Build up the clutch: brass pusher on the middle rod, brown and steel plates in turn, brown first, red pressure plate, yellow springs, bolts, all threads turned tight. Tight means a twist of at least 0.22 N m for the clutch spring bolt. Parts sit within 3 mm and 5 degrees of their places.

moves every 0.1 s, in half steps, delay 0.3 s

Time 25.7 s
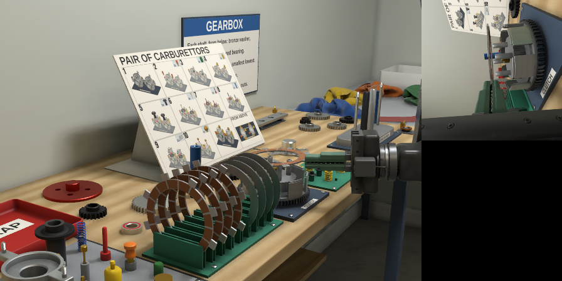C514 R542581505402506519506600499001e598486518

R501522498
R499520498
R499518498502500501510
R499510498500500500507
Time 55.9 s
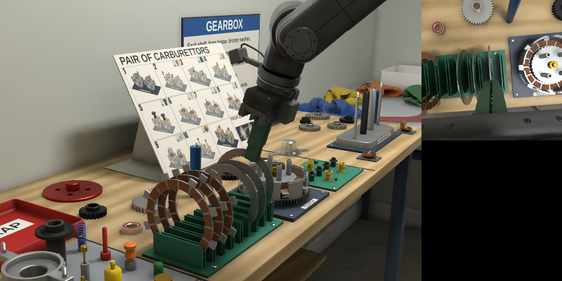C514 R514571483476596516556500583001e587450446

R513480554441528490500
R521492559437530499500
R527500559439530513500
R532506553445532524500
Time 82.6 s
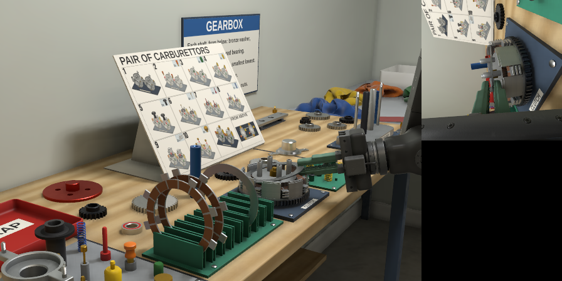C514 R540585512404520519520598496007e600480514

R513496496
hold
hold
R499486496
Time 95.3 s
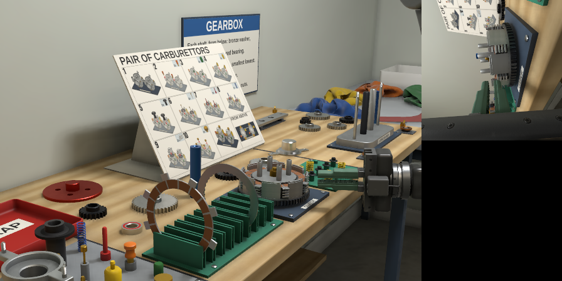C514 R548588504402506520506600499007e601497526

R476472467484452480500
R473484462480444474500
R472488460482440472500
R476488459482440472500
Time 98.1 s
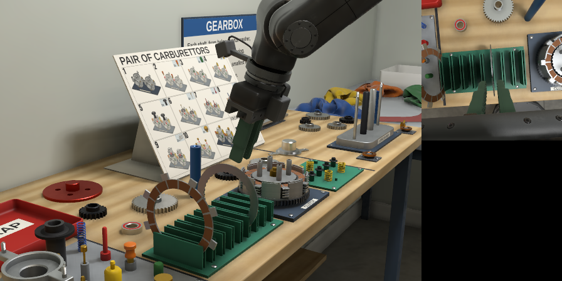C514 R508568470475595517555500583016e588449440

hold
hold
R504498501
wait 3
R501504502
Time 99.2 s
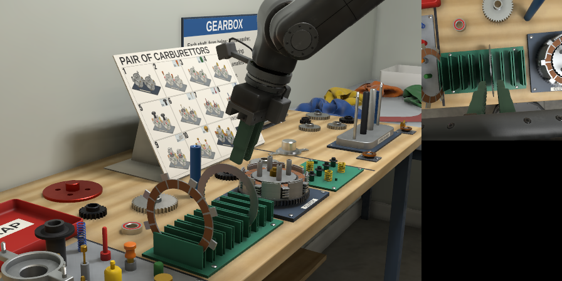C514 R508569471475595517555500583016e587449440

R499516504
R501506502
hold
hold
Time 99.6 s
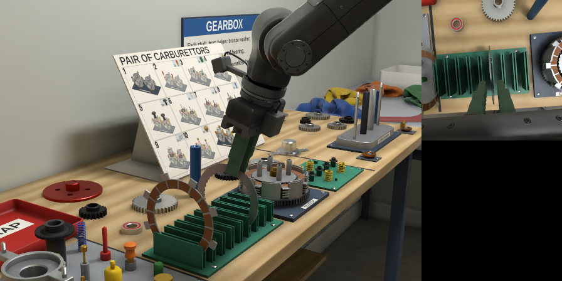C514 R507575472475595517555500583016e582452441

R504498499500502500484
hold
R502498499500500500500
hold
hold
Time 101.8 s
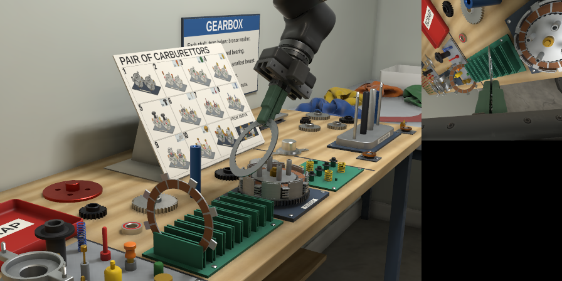C514 R522561501455575452573562529001e594454475

R537518519507550540500
R533520513515554537500
R530522510516554535500
R526524511517550530500
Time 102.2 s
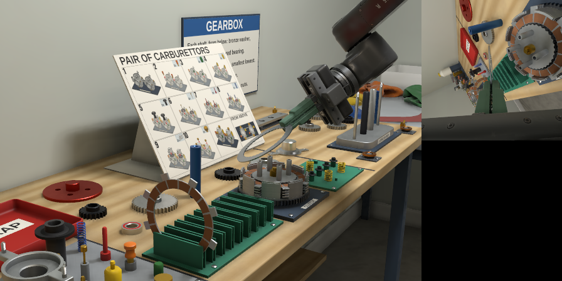C514 R532565509419549468552585500001e604455485

R518528512515538523500
R508528506508522514500
R502518501504510507500
R502510499
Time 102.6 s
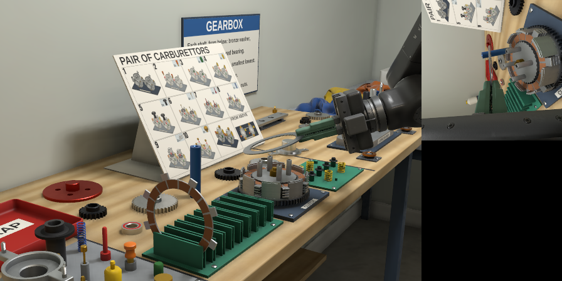C514 R539570512404528508527596495001e607461497

hold
R499500498
hold
hold
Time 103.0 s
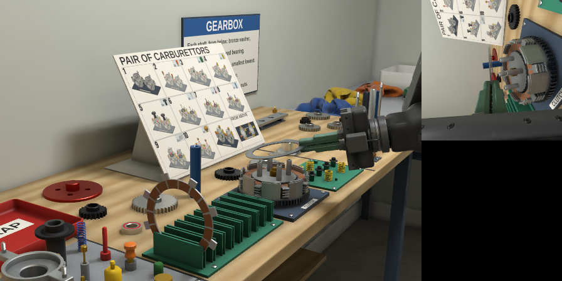C514 R540574513404521519521598496001e605468505

hold
hold
hold
R499500496
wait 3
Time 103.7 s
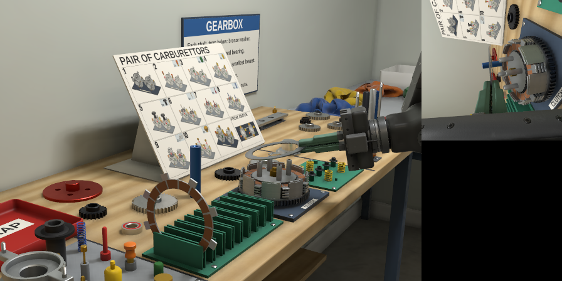C514 R540575513404521519521598496001e604468505

R499506498
R499516498
R499526498
R499530498
R499528498
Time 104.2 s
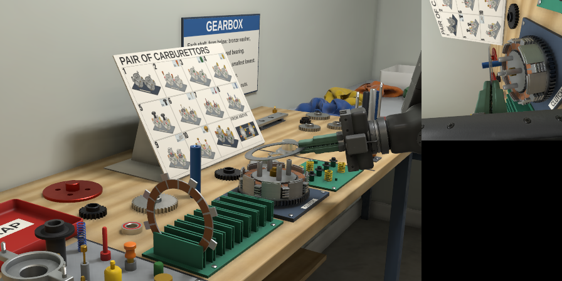C514 R540575513404521519521598496001e604469506

R499524498
R499516498
R499510498
hold
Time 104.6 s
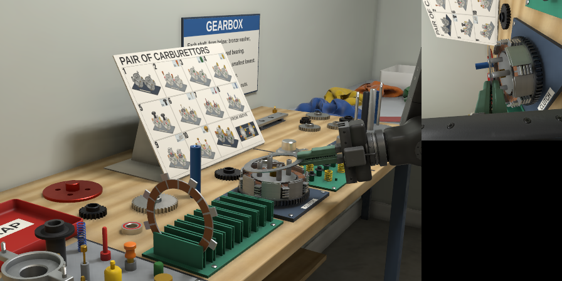C514 R539582513404521519520598496001e601476511

R499500498500500500511
hold
hold
hold
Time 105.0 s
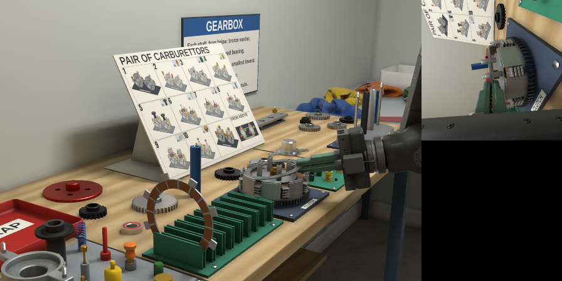C514 R539584513404521519521598496001e600479513

hold
hold
hold
R501500498498500492500
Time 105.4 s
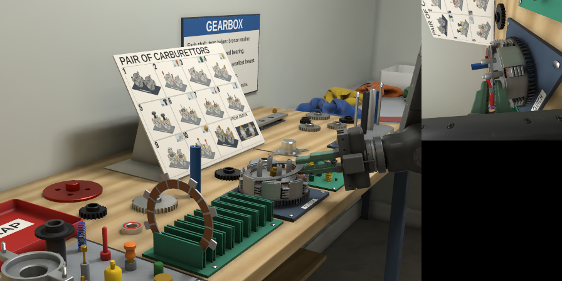C514 R539584513404521519521598496012e600479513

R501500498496500485500
R499500498495500476500
R499502498496500470500
R505500496496500472500
R512496497496500478500
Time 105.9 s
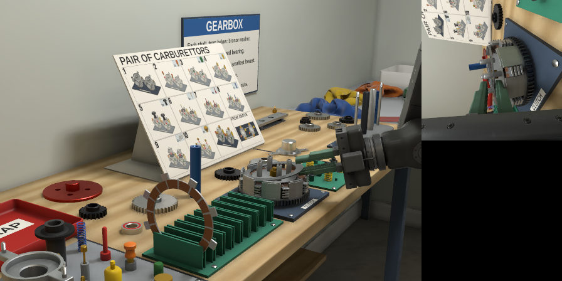C514 R539584513405527519526596494012e601475510

R517490495498500486500
R523486493
R521488494500500500500
R513492496
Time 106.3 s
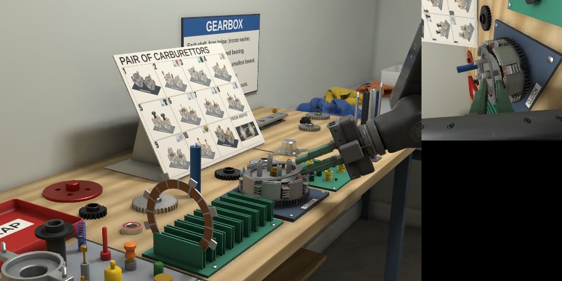C514 R540585512412545517544589491012e602465499

hold
hold
hold
R499484496
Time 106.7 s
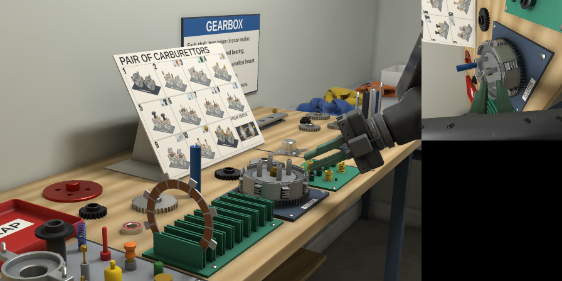C514 R544582512413547517546588491012e606461497

R495468491499494498500
R481458470495480497500
R465456450492464494503
R451464429490448493500
R445472416488438489500
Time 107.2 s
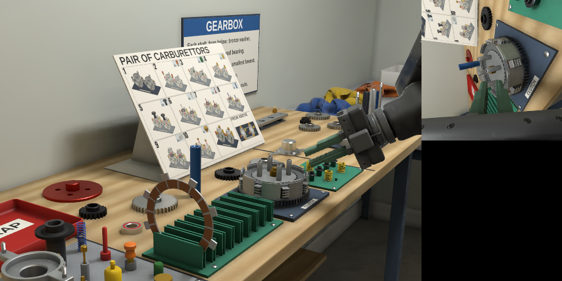C514 R544579511413547515546588492012e607458493

R443478410487434485500
R443478408491436482500
R445480408497440476500
R445480410506442469500
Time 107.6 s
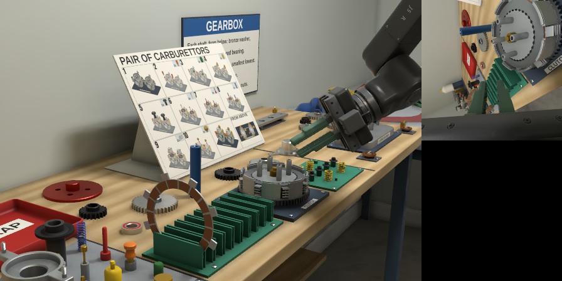C514 R534571497417552481552585503015e603453481

R446480412515446465500
R444482414523450462500
R443482416531458462500
R440480421538464466500
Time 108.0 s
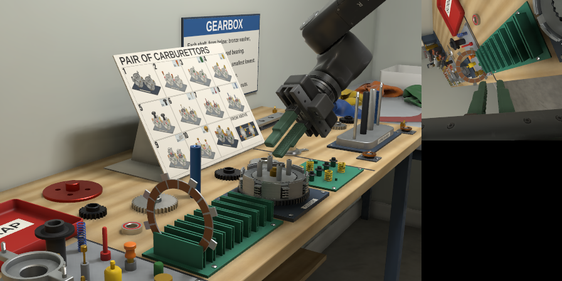C514 R522567478445564447560575527015e593452470

R436478423547472476500
R435478425555480482500
R436480429559486487500
R441486438555488490500
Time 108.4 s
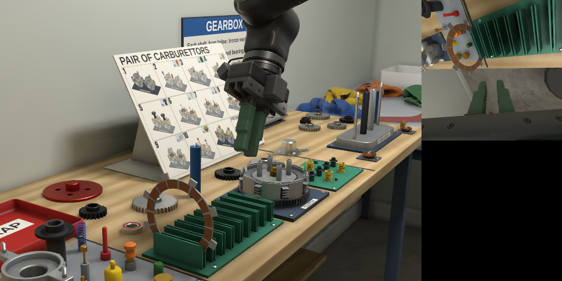C514 R510564462480583449564551558015e582453454

R459500458540492495500
R479514477522496498500
R494516493508498500500
R500510500
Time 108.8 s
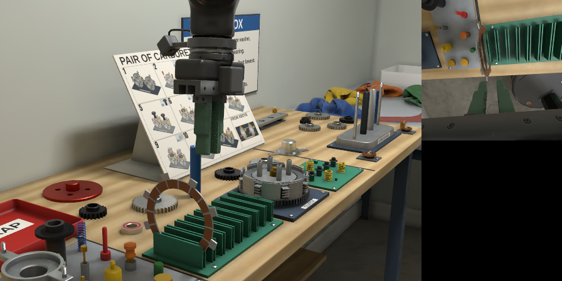C514 R494559444499599490557509582015e575456436

hold
hold
hold
hold
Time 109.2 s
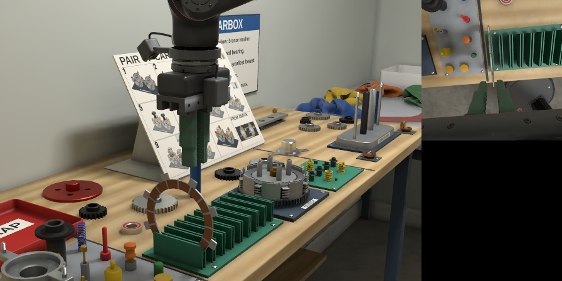C514 R491562441500600500555500583015e572459431

hold
R502500501
hold
R502498501
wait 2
R502506499
R502514499
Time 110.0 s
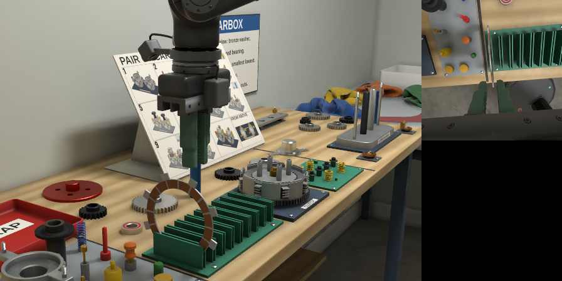C514 R491562442500600500555500583015e572459432

R502524501
R502530501
R502526499
R504516499
R504508499
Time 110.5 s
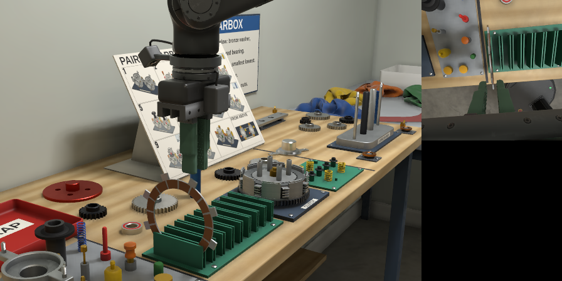C514 R491565442500600500555500583015e571460431

hold
hold
R502498501502500499485
hold
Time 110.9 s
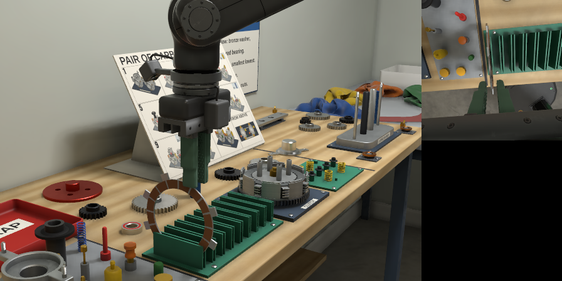C514 R491569442500600500556500583015e569461431

hold
hold
hold
hold
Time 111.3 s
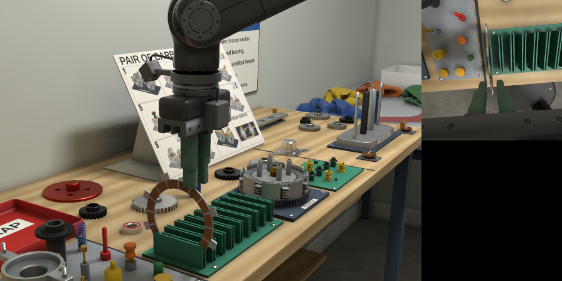C514 R491570442500600500556500583015e569461431

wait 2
R502480499
R502458499
R503432503498500501500
R505416511494502500500
R513426532479502498500
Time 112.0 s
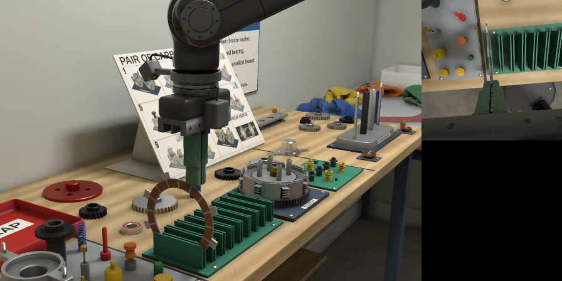C514 R491568442500600500556500583001e570461431

R524448555463504496500
R534478584448506494500
R542498602438508495500
R545512608433510498500
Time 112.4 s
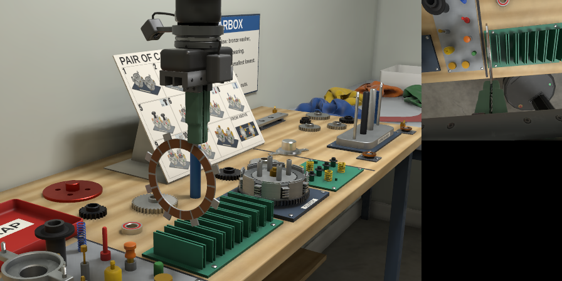C514 R492553445501600493556505583001e576456435

R551516604436514502500
R558520594443520512500
R563522584451528524500
R568524572459536532500
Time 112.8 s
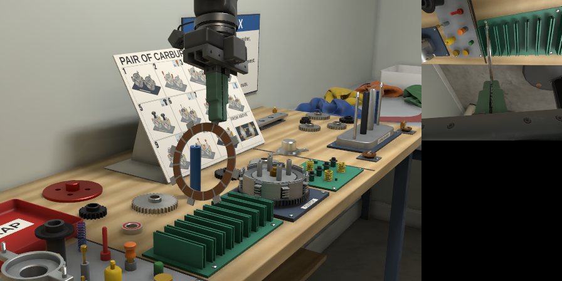C514 R501551465502587451561537570001e575459456

R569528566465542539500
R568530557470544542500
R567530552474546541500
R560528541484550538500
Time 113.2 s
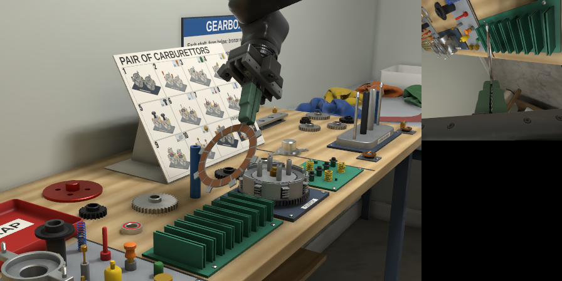C514 R514557484477561424563569536001e581462477

R555524532493552533500
R550520523504556528500
R543518519513562523500
R535518515517564522500
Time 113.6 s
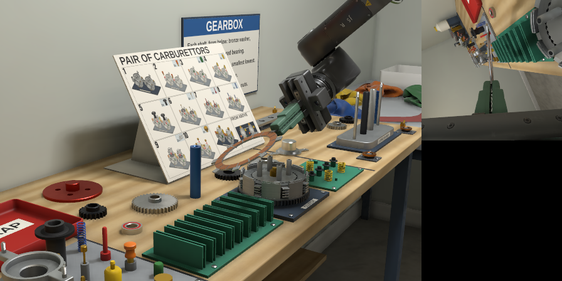C514 R527563496435533431544590501001e593464493

R531520514519564522500
R525520516518564520500
R520522517518560518500
R515526515514546513500
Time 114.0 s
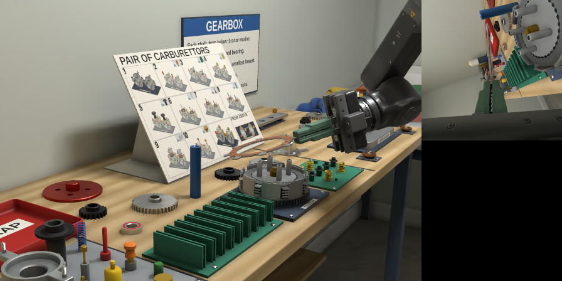C514 R536567500409522464526596492001e603464499

R509528510509528508500
R503520503505514505500
R500510500
R499504498501500502500
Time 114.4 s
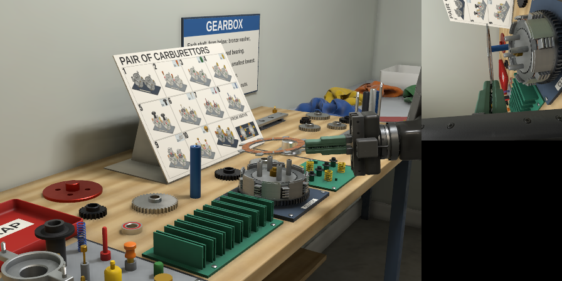C514 R541573504401510513509600497001e602474510

R499500498
hold
hold
hold
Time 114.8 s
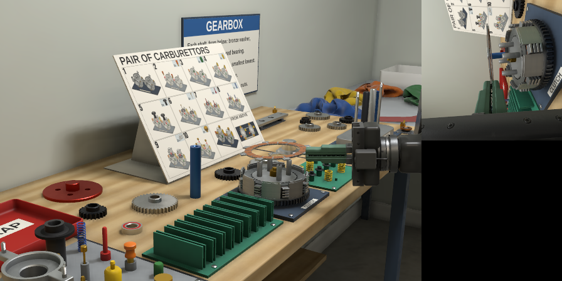C514 R542576505402507520507600499001e600480514

hold
hold
R499500496
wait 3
R501508498
